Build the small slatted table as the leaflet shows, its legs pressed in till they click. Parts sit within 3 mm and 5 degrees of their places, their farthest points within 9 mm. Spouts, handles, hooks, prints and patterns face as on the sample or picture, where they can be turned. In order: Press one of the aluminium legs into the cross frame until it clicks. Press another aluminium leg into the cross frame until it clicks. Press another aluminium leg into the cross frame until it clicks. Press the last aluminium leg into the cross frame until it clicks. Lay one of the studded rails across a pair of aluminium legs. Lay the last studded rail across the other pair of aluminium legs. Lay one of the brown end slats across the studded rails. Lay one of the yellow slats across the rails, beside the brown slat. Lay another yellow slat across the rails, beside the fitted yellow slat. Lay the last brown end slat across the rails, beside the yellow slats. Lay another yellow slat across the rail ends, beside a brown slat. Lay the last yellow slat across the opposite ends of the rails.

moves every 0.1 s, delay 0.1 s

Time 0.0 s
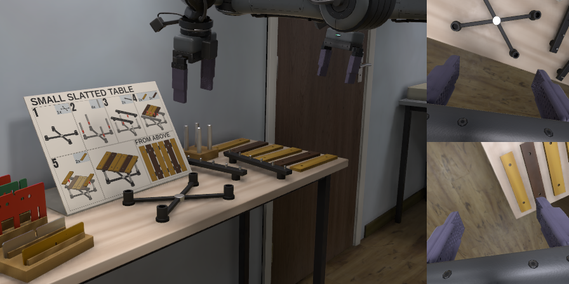C513 R579535583484599503446489584094e650490517 L485535510495598520551486585094e554489454

hold
B501498501
B502491503
B505482506
B508473508
B510464511
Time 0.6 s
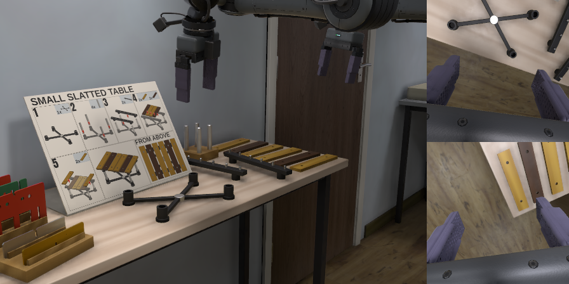C513 R580535587484599503445489583094e651490521 L487535513495598520550486585094e556489457

B512457513
B514451515
B515445517
B517441519
B518438520
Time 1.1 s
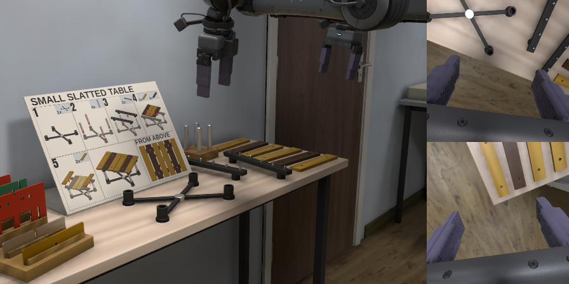C513 R586535609484599502441489580094e660490546 L497535531493598520545486588094e569489476

B519436520
B519435521
B518435521
B518437520
B517441519
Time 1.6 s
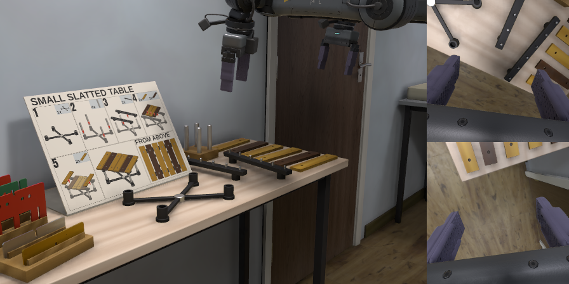C513 R591535641484599501435489575094e671490582 L509535555492598519538485591094e585489506

B516445518
B515449516
B513455514
B510463512
B508471509
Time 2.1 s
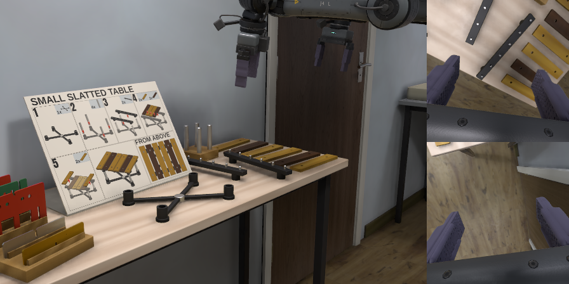C513 R594535666484599500430489571094e677490614 L517535575491598519532485593094e596489532

B506479506
B503487504
hold
hold
hold
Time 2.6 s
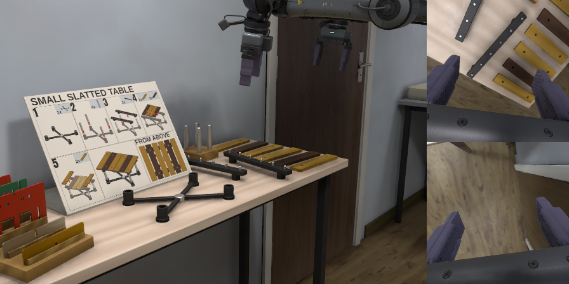C513 R595535672484599499429489569094e679490624 L520535581490598518531486594094e600489541

hold
hold
hold
hold
R500502500 L500502500
R500507500e500507500 L500507500e500507500
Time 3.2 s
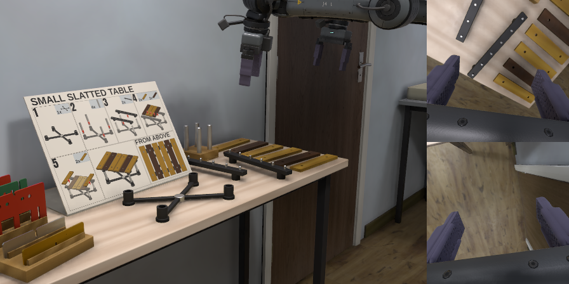C513 R594535672484599500429489569094e679490624 L519535580490598518531486594094e600489541

R500513500e500514500 L500513500e499514498
R500518500e500519500 L500519499e499519499
R500523500e500520499 L500523500e502520503
R500526500e500521499 L500526501e504520506
R501523500e500521499 L500523500e502520503
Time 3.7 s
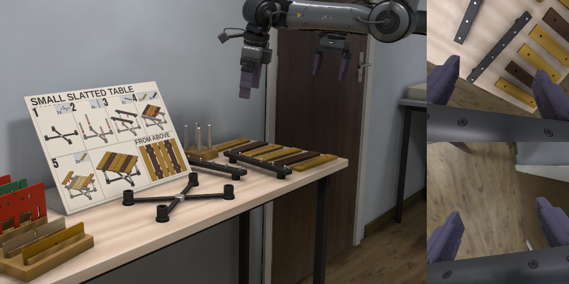C513 R594545672484599499429489569094e679498624 L519545580490598518531486594094e601496542

R500520500e500520500 L500520500e500520500
R500520500e500520500 L500519500e499520499
R500520500e500520500 L500520500e500520500
R500520500e500520500 L500521500e500520501
R500521500e500520500 L500521500e500520501
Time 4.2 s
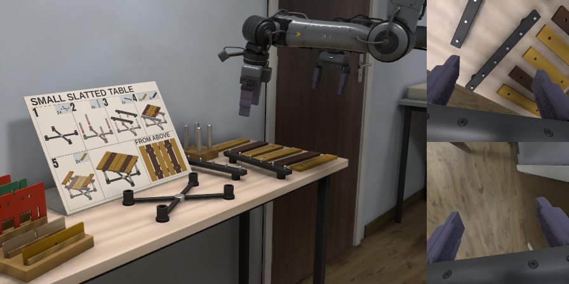C513 R594557672484599499429489569094e679509624 L519557580490598518531486594094e601507543

R500520500e500520500 L500520500e500520500
R500519500e500520500 L500519500e500520499
R500519500e500520501 L500519500e499520498
R500519500e500520501 L500519500e499521498
R500519500e500520500 L500519500e500521499
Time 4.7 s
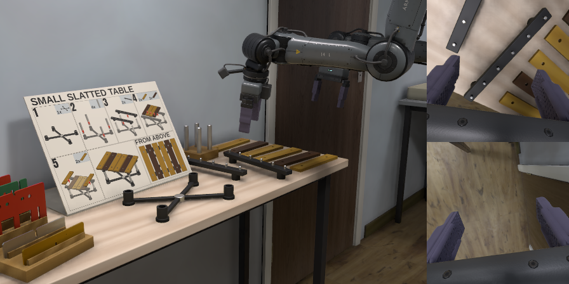C513 R594568672484599499429489569094e679520624 L520568580490598518531486594094e601518543

R500520500e500520500 L500520500e500520500
R500519500e500520500 L500519500e499520498
R500514500e500520502 L500514500e495521492
R500507500e500513502 L500507499e496513493
hold
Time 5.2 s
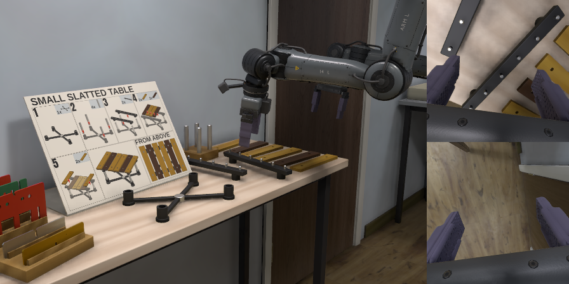C513 R594577672484599499429489569094e679532624 L520578580490598518531486594094e600530542

hold
hold
hold
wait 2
R500500500 L499500500500502501500
L498499500499504502500
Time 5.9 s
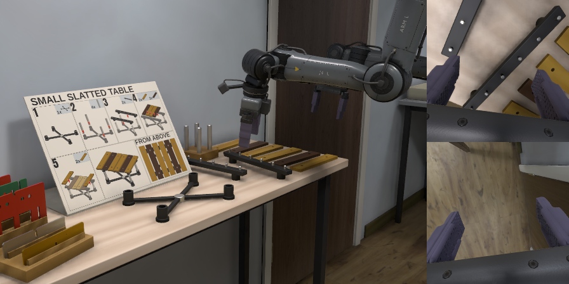C513 R594577672484599499429489569094e679533624 L519577580490598518531486594094e600531541

L496497500498507503500
L493496499497510504500
L492495498497513505500
L491494498496516506500
L490493498495519507500
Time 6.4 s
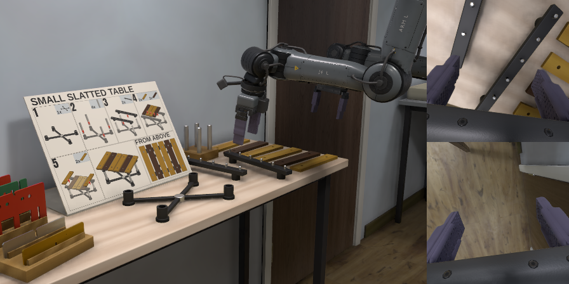C513 R594577672484599499429489569094e679533624 L517576580487598516546492588094e599531539

L488491499494521509500e494499496
L487490499493524509500e492500496
L485489500492527510500e493500494
L485488500491529511500e493500492
L485487500489531511500e492499491
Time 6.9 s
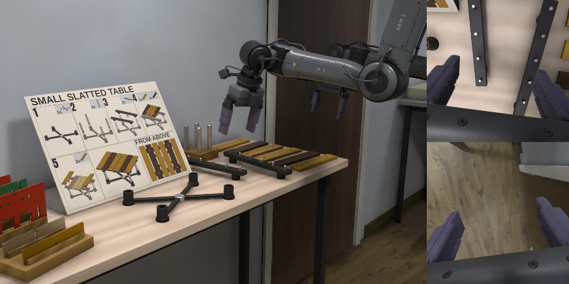C513 R594577672484599499429489569094e679533624 L510571579477597512579512560094e596531536

L484486501488533511500e492498490
L483484502486535512500e492499490
L485483503485537512500e491499489
L486483504483539512500e491498488
L486483505481540513500e491497488
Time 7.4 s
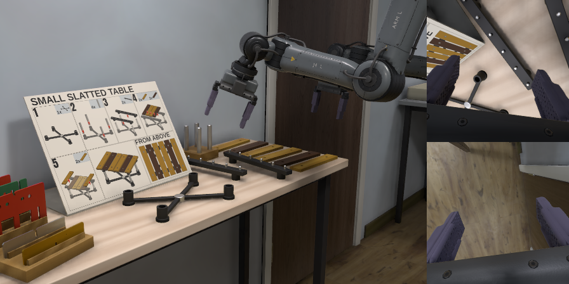C513 R594577672484599499429489569094e679533624 L501562580462592508592538495094e591530530

L487482507479541513500e491497488
L488482508478542513500e491497487
L489482509476542513500e491497486
L492483510474543513500e490496486
L493484511473543514500e490495486
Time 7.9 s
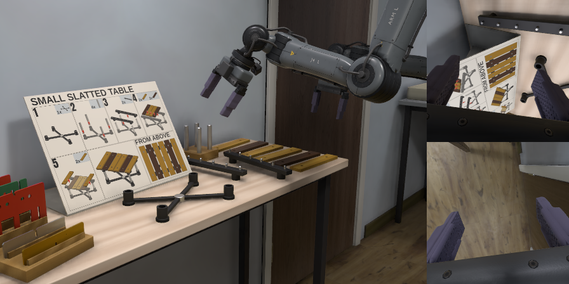C513 R594577672484599499429489569094e679533624 L494553584446584507546536419094e585528522

L495484512472543514500e491495486
L498485513471542514500e491495486
L500487514470542514500e490494486
L500488515469541515500e489493485
L499488516468541517500e487491485
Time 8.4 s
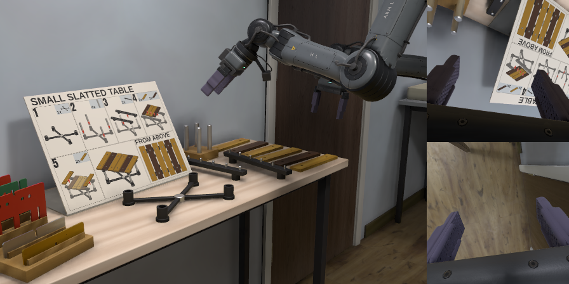C513 R594577672484599499429489569094e679533624 L492544590434574513465484408094e579525514

L498489517467541519500e485489485
L499492517467539521500e484487484
L500494517467538521500e484486484
L502497515467537521500e484486484
L504500513468535520500e485486484
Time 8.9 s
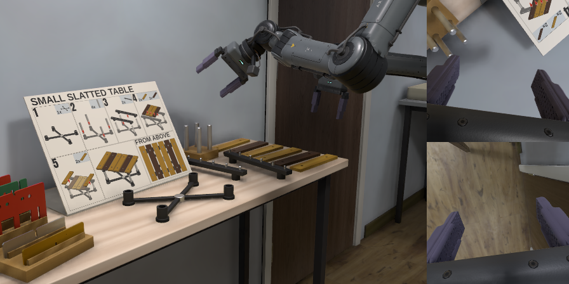C513 R594577672484599499429489569094e679532624 L492539599424561524435430472094e570518505

L507504510469533520500e487485484
L508506508470531519500e488485485
L508509505471529518500e489485485
L508509502473528518500e490485485
L509511500474527517500e491485486
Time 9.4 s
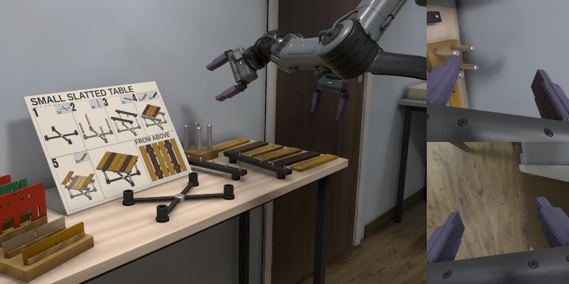C513 R594577672484599499429489569094e679533624 L495541605424551540479422560094e563510497

L509512498475525516500e492486487
L509513497477523514500e493486488
L509513495480521513500e494487489
L508513494482519512500
L508512493483517511500
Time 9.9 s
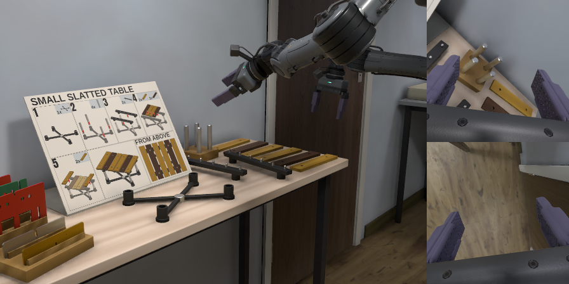C513 R594577672484599499429489569094e679533624 L500548604431551551533459585094e559502490

L506510493485515510500
L506510493487513508500
L505509493489511507500
L505507495492510505500
L504506495494508504500
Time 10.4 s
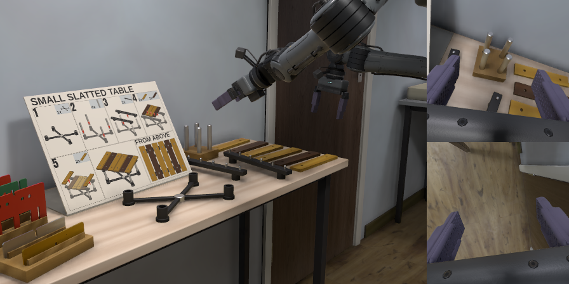C513 R594577672484599499429489569094e679533624 L504554600436554555561491579094e557497485

L502504496495505503500
L502503498497503502500
hold
hold
L495502503
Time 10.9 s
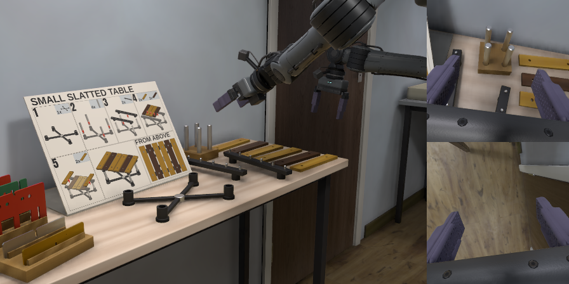C513 R594577672484599499429489569094e679533624 L505556598439555556568500573094e556495484

L490506507500499500460
L483513512500497500460
L478521515500495500460
L476528515500493500500
L477533514500492500460
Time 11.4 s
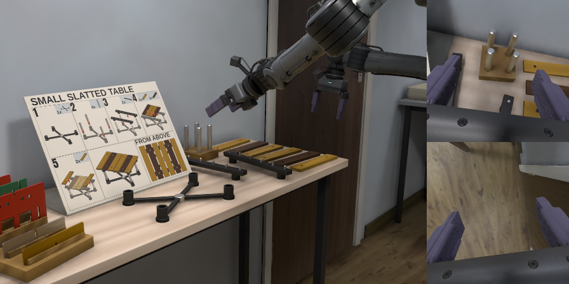C513 R594577672484599500429489569094e679533624 L498562603437556554565500576086e556500491

L480532512500492500464
L483527510500494500500
L487519507500496500500
L492512504
L496506502
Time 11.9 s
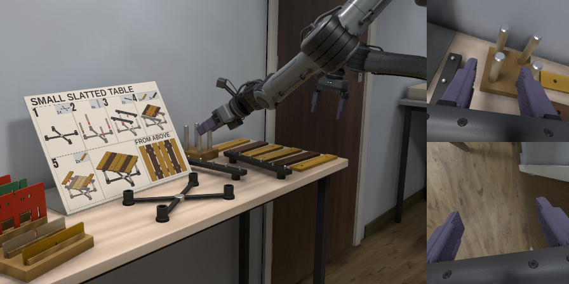C513 R594577672484599500429489569094e679533624 L487577609431556546555500583046e557509508

hold
L500500500
hold
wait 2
L495505503
L490510507
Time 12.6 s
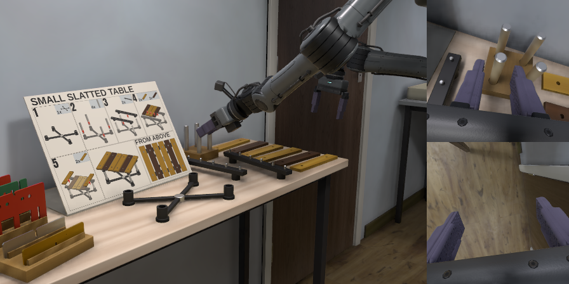C513 R594577672484599499429489569094e679533624 L486579610431556546555500584035e557509509

L487512511
L486513511500500500465
L487512509
L490509506
L495505503
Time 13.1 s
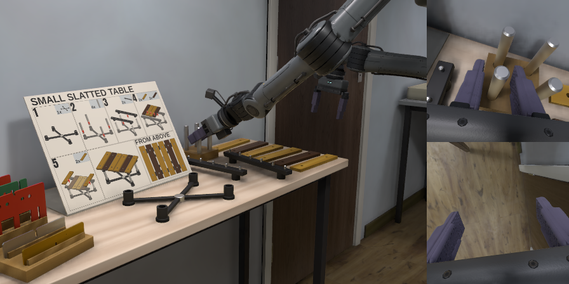C513 R594577672484599500429489569094e679533624 L479585615430556546555500584035e556511520

hold
L500500500
hold
hold
hold
L500492500
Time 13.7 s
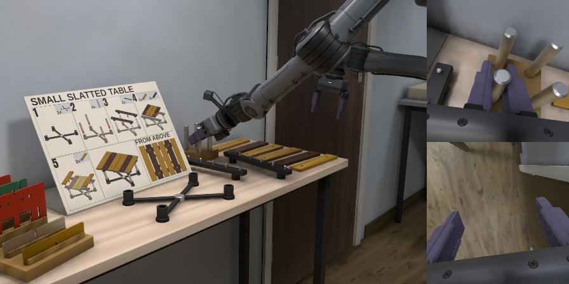C513 R594577672484599499429489569094e679533624 L478586615430556546555500584018e556511522

L500482499
L498471495
L496464488500498500500
L492465474500496500500
L490471462500495500500
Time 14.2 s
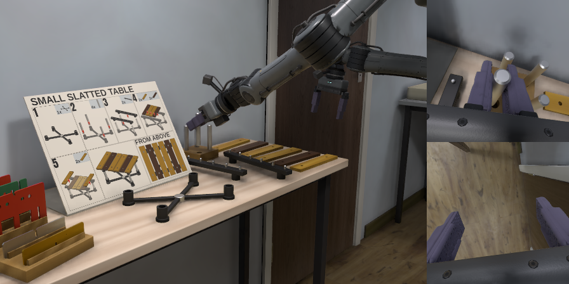C513 R594577672484599499429489569094e679533624 L477572611429556544553500585018e554508514

L488478453500494500500
L486484450500494500500
L484487450500494500500
L483489450500494500500
L480492450500493500500
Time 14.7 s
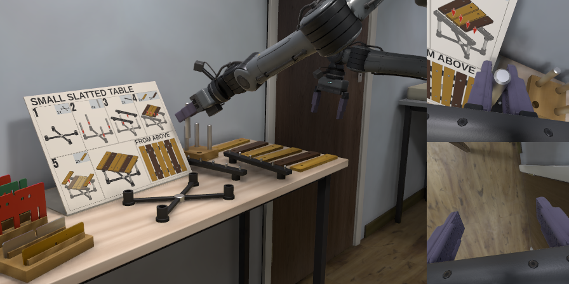C513 R594577672484599499429489569094e679533624 L470562585425556536543500590018e553499494

L478495450500493500500
L476499451500493500500
L474502451500493500500
L474505452500494500500
L474506453500494500500
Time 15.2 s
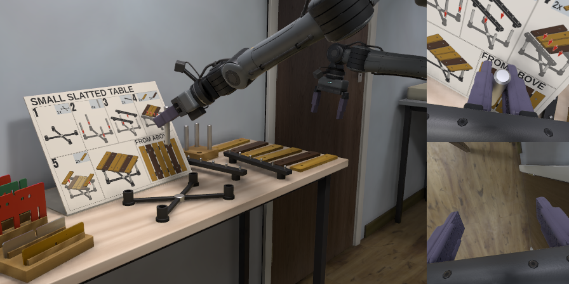C513 R594577672484599499429489569094e679533624 L457561557421556526531500595018e555492482

L474508452499493500500
L475511453499493500500
L476513455500493500500
L478515458500494500500
L482518465500494500500
